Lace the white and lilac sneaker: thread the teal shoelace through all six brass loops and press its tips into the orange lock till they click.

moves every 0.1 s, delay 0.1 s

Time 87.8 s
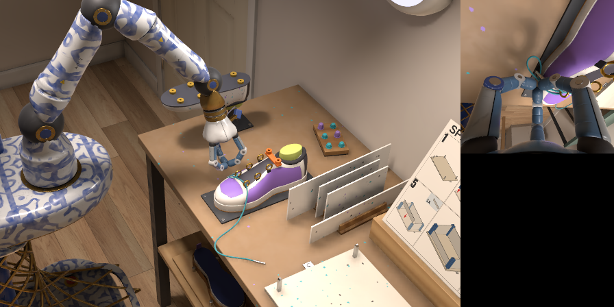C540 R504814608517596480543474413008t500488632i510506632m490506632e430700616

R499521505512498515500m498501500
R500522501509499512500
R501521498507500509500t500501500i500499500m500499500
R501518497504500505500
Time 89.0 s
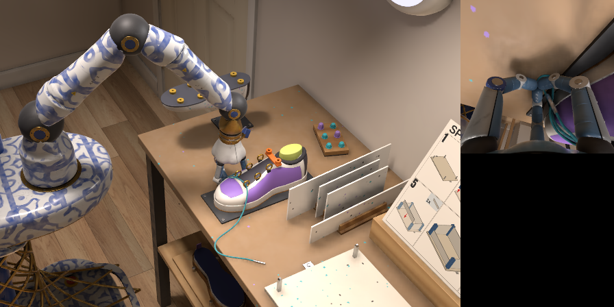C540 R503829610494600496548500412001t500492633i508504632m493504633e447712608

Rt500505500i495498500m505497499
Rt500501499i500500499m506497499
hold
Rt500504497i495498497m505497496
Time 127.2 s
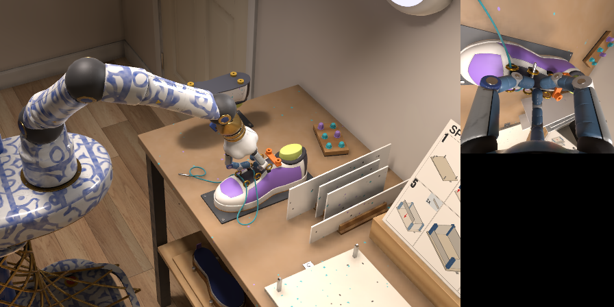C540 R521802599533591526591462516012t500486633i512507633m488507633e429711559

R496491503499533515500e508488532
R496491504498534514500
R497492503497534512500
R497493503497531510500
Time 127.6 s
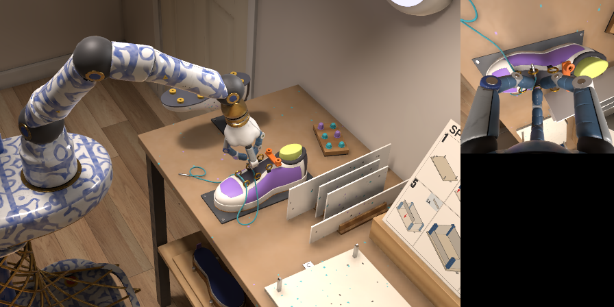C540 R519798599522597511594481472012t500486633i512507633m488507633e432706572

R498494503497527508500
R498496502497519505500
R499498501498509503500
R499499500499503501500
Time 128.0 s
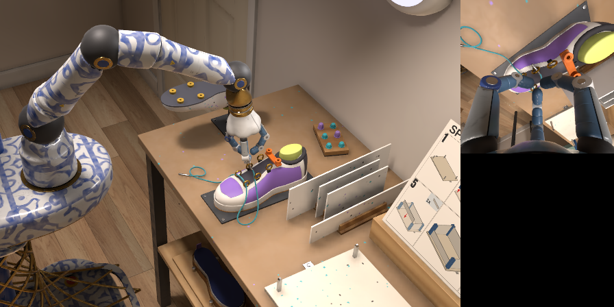C540 R518797600514599500581488443012t500486633i512507633m488507633e435704582

hold
hold
hold
hold
hold
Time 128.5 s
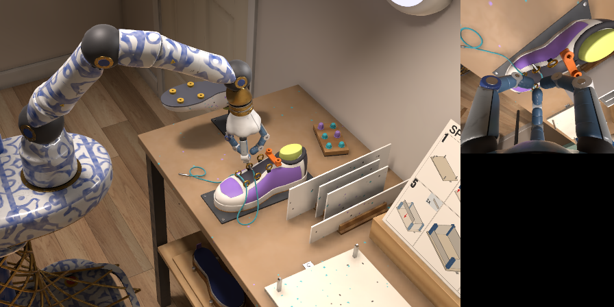C540 R518796600514599500580488442012t500486633i512507633m488507633e435704582

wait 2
R502503499498490503500i501500500
R504506498496480505500
R506510497494471508500
R506511497494466510500e523521493
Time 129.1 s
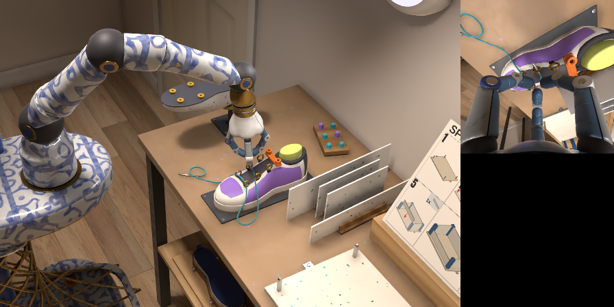C540 R519798599510600498590490458012t500486633i512507633m488507633e438706582

R507512497495462512500e525525493
R507513496495461512500e525527495
R506513497497462512500
R505516497498466512500i502503502
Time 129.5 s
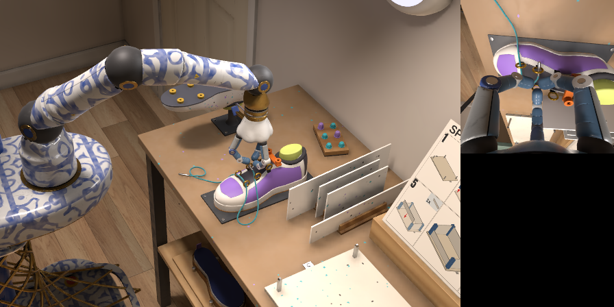C540 R521802598496600492599505512011t500486633i511504631m488507633e448716579

R505514497499474509500
R503513497499482506500i501505502
R501510498499491504500i500505502m500501500
R500508499499497502500t500503500i498501501
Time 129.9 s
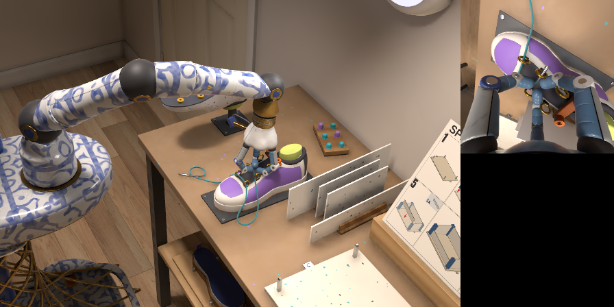C540 R522808597488599488588516545012t500486633i512507632m489507632e454724580

Rt500505500i497498501m499500501
Rt500505500m499501501
Rt500505500
Rt500505500i497499502
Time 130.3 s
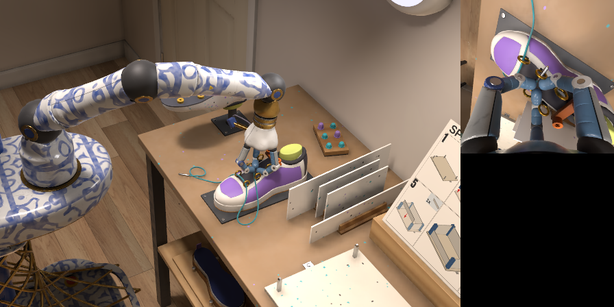C540 R522808597488598488587517546007t500490633i510506631m488505631e455725580

Rt500505500i497499502
hold
Ri497498502m499502502
R499506498500500500500i497498501
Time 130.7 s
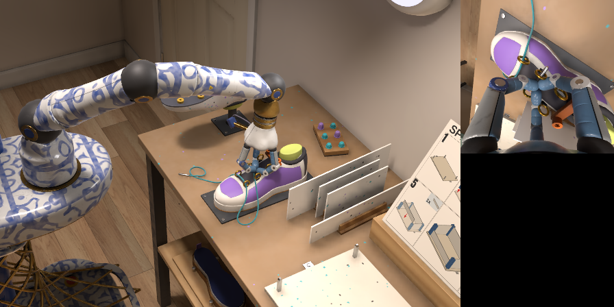C540 R522808597488598488587517546004t500495633i509505631m487506631e455725580

R499505498503501496500
R498504498507502492500i497498501
R498503498511503487500t500503499i497498501
R498502499513503485500t500505499i496497500
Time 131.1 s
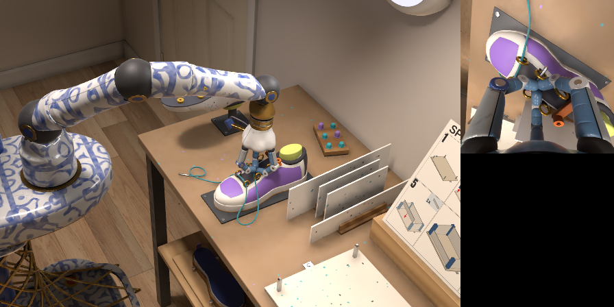C540 R522808597495600495588506546003t500495633i508505632m488506631e452723577

R498500500515503483500e469485469
R498499501517503482500t500502499i498498499m500500501
R498499501517504482500t500504497i494496496m504497498
R499498502517504483500t500507494i491494493m508495495
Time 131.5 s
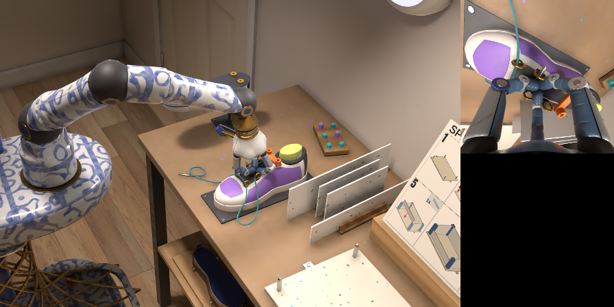C540 R522808598519597516588476541003t500496634i508505634m487508633e440716565

R499498502515503486500t500509494i489493492m509494494
R499498500512502489500
R499499500507501493500t500508494
Rt500508494
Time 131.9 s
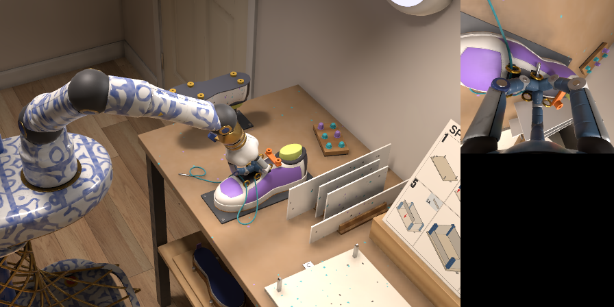C540 R522807599537587532583453531000t500497633i506505633m491505631e431715555

hold
hold
hold
R500500500
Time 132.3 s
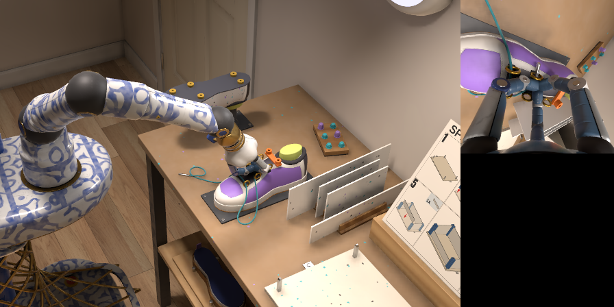C540 R522807599538586533582452531000t500497633i506505633m491505631e430716554

hold
hold
Rt500504496i494495495m504498498
Rt500496498i501498498m499500500
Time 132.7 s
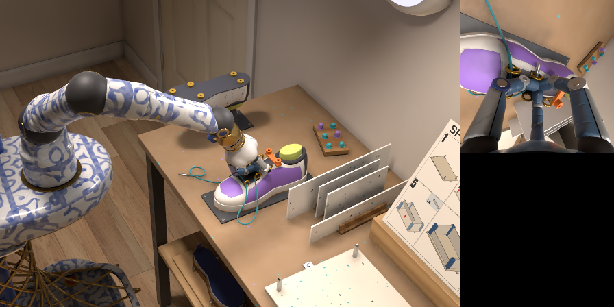C540 R522807599538586533582452531000t500497633i506505633m491505631e430716554

Rt500490500i506501500m497501502
Rt500490500i506502500
Rm497502502
Rt500497500
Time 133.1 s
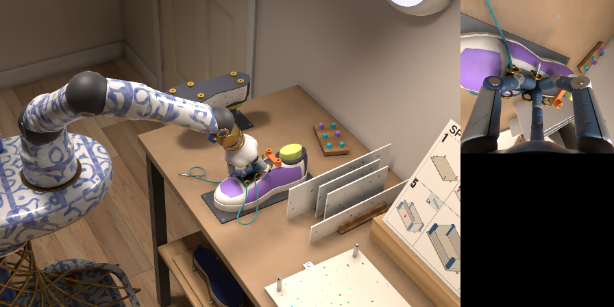C540 R522807599538586533582452531009t500487633i510506632m489506632e430716554

Ri502501500
R500499500
R499496500500501501500
R498493499500503502500
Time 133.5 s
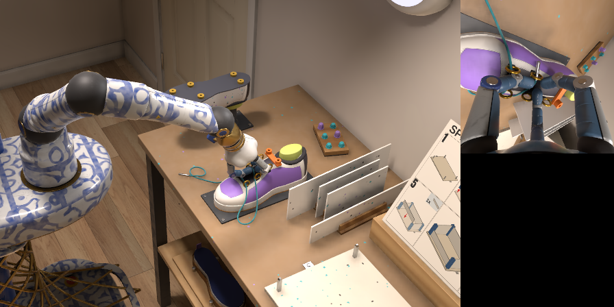C540 R522806599538586533582452531013t500486633i512508632m488507633e430716554

R498490499500508504500
R497489500501513508500i500499500
R497489502501520512500
R497490502500527514500
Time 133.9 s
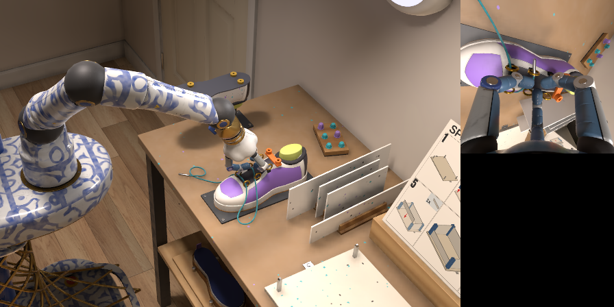C540 R521803599535589529590460518013t500486633i513507632m488507633e429712558

R497490504499531515500
R497491504498534515500e510489534
R497492503497534514500
R497493503496533512500
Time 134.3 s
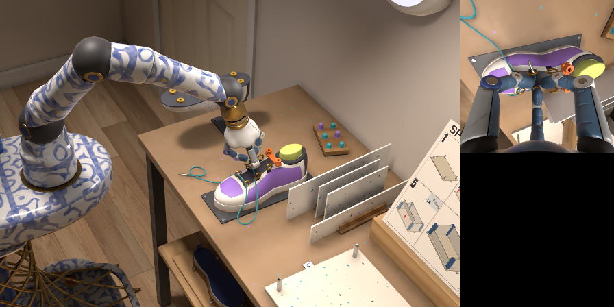C540 R519799599524596513595480476013t500486633i513507632m488507633e432706572

R497493503496528509500
R497495502496522507500
R499497501498513504500
R500499501499505501500
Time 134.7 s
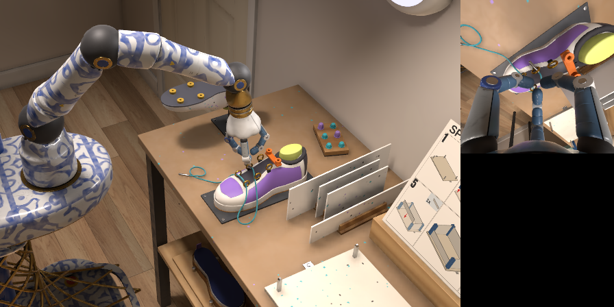C540 R518797600514599501582489443013t500486633i513507632m488507633e435704582

hold
hold
hold
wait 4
Re500499504
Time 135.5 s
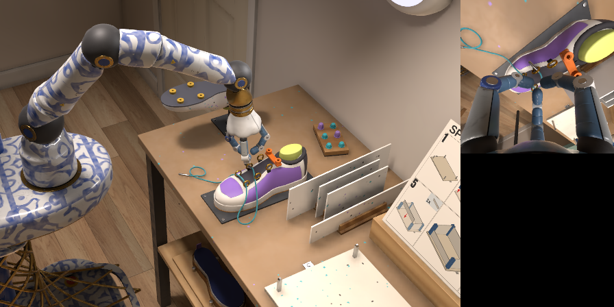C540 R518797600514599500580488442013t500486633i513507632m488507633e435704583

Re500496514
Re499494522
Re499494525
Re500496524
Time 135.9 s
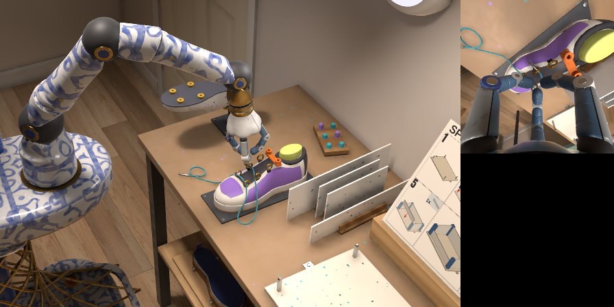C540 R518797600514599500581489442013t500486633i513507632m488507633e435703588

Re500497523
R500499500e500498523
Re501499523
Re501500523
